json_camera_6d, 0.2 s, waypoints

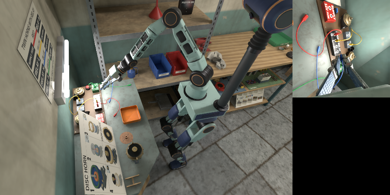R -296 -79 1203, -72 56 42, -62 -23 -75, 11. Base. Camera 1017, 4 -65 -76
{"arm": {"position": [-0.296, -0.079, 1.203], "rotation": [0.324, 0.797, -0.509, -0.619, -0.228, -0.751], "gripper": 0.011}, "base": [0.000, 0.000, 0.000]}

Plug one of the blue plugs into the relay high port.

{"arm": {"position": [-0.316, -0.071, 1.185], "rotation": [0.616, 0.788, -0.003, -0.332, 0.256, -0.908], "gripper": 0.000}, "base": [0.000, 0.000, 0.000]}
